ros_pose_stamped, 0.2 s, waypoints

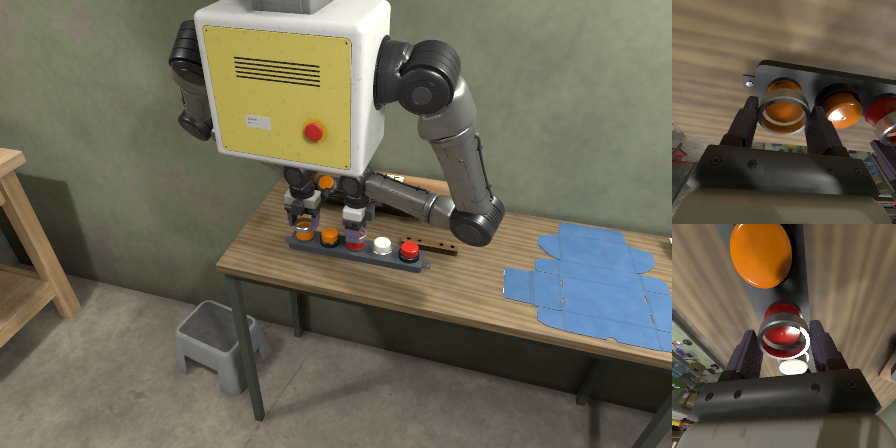R 215 -55 78, 0 0 -100, 100 0 0, 59. L 211 102 78, 0 0 -100, 0 -100 0, 59. Base. Camera -797 -351 914, 75 26 -61, 32 -95 -1
right_pose: {position: {x: 0.2154, y: -0.0549, z: 0.0782}, orientation: {x: -0.707, y: -0.707, z: -0.001, w: 0.001}}
right_gripper: {position: 0.0589}
left_pose: {position: {x: 0.2109, y: 0.1022, z: 0.0784}, orientation: {x: -1.000, y: 0.000, z: 0.000, w: 0.001}}
left_gripper: {position: 0.0588}
base: {forward: 0.0000, left: 0.0000, turn_left: 0.000}

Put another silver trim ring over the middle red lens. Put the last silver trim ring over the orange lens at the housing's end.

right_pose: {position: {x: 0.2153, y: -0.0553, z: 0.0569}, orientation: {x: -0.707, y: -0.707, z: -0.002, w: 0.001}}
right_gripper: {position: 0.0531}
left_pose: {position: {x: 0.2095, y: 0.1021, z: 0.0577}, orientation: {x: -1.000, y: 0.000, z: 0.001, w: 0.000}}
left_gripper: {position: 0.0528}
base: {forward: 0.0001, left: 0.0001, turn_left: 0.000}
